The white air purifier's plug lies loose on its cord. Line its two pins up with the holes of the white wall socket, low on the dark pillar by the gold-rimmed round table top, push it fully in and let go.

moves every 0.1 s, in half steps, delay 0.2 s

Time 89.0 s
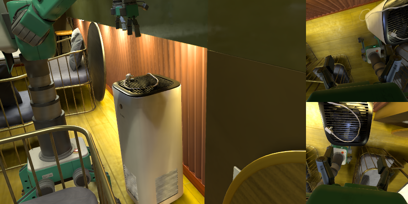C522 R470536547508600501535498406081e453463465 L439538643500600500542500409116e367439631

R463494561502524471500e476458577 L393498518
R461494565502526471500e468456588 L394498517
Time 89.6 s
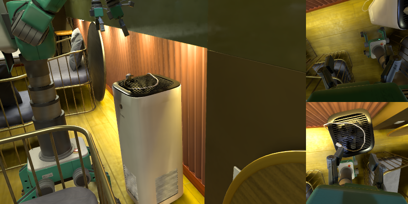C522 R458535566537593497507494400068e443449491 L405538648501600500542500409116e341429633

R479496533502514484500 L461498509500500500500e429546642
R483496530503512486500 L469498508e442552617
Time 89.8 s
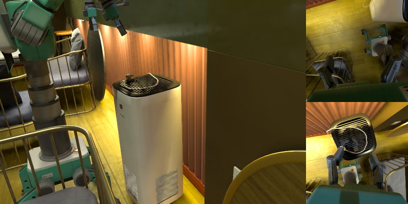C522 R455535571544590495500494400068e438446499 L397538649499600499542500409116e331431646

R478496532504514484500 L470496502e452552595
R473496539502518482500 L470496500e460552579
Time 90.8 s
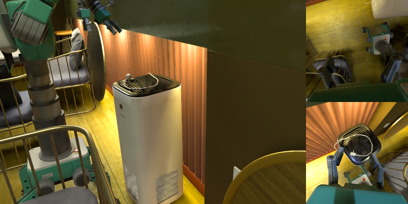C522 R446535587563576485477500403068e420445525 L390538651500600500542500409116e318444670

hold
hold
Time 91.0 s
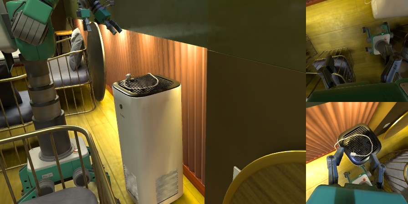C522 R446535587563576485477500403068e420445525 L390538651500600500542500409116e318444670

R499496496 L498494495
R500496494
hold
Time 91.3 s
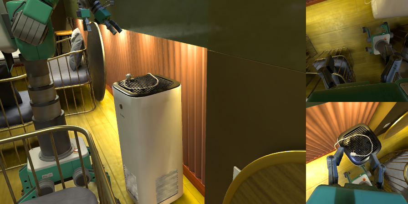C522 R446535587563576485477500403068e420445525 L390538651500600500542500409116e317444670

hold
R499496497
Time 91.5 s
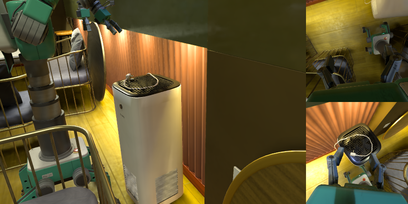C522 R446534587563576485477500403068e420445525 L390538650500600500542500409116e317444670

hold
R499500497 L499500497
R499508497e505516504 L499508497e502514505
R499520497e505528504 L499518497e501526504
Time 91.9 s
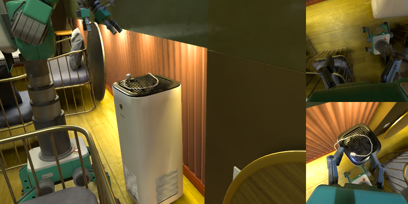C522 R446534587563576485477500403068e420445525 L390538651500600500542500409116e317444670

R499530497e501538503 L499530497e499538502
R499538497e501544504 L499538497e501544503
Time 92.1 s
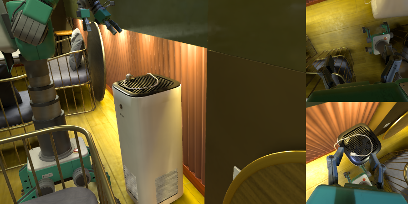C522 R446536587563576485477500403068e421447525 L390539651500600500542500409116e317447671

R499548497e502548507 L499546497e506546502
R499550497e501548509 L499548497e508544503
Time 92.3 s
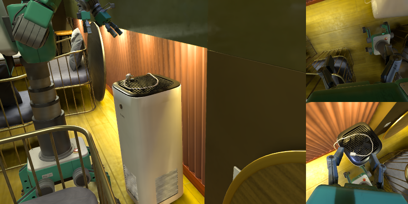C522 R446540587563576485477500403068e420451525 L390543651500600500542500409116e318451671

R499546497e500546506 L499546497e506544502
R499542496e501546504 L499542497e503546503
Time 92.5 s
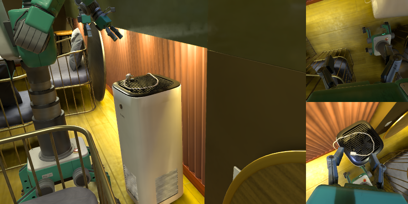C522 R446546587563576485477500403068e420456526 L390549651500600500542500409116e318455671

R499540496e501546503 L499538496e501544503
R499538497e501544503 L499538496e501544503
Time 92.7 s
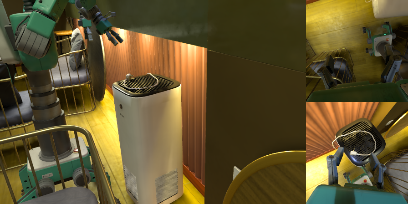C522 R446551587563576485477500403068e420461526 L390554651500600500542500409116e318460671

R499536497e501544503 L499538497e501544503
R499538497e501544504 L499538497e501544503
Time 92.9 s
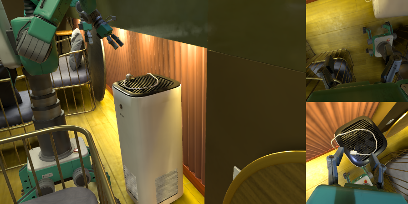C522 R446557586563576485477500403068e420466526 L390560650500600500542500409116e318465671

R499538497e501544503 L499536497e501544503
R499538497e501544503 L501538498e501544503
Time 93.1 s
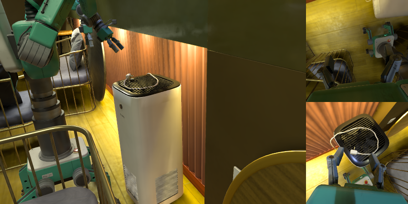C522 R446560586563576485477500403068e420470526 L389563650500600500542500409116e318469671

R499538497e501546503 L501538498e501544503
R499540497e501546503 L499538497e501546503
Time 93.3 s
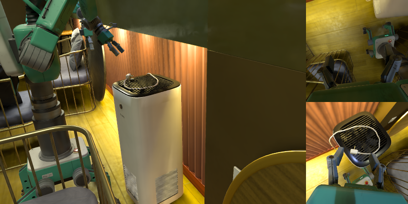C522 R446564587563576485477500403068e420474526 L389568650500600500542500409116e318473671

R501538498e501546503 L499538497e499546502
R501542498e501546504 L499542497e501546503
